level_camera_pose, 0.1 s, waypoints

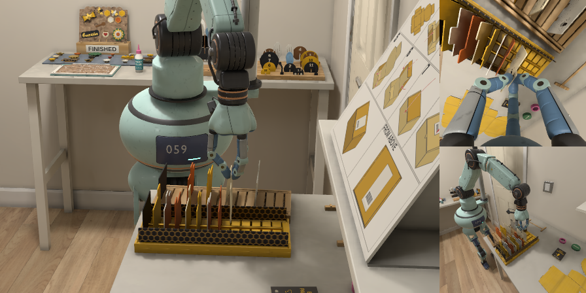R 29 534 1365, 1 100 0, 100 -1 -5, 0, tips 0 -8 146, 5 5 146, -6 5 145. Base. Camera 689, 0 33 94, 100 -1 0
R507633591501600500600499495000t500500500i500500500m500500500 B500500500

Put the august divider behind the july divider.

R507634591500600499600500495009t500516491i483488486m518489487
